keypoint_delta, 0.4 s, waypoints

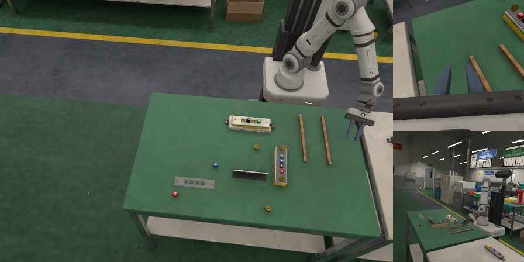R 689 1087 685, -33 60 -73, -91 0 41, 25. Base. Camera 1206, 0 83 55, 100 0 0

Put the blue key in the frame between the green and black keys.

R351491477520521513500522520 B500500500
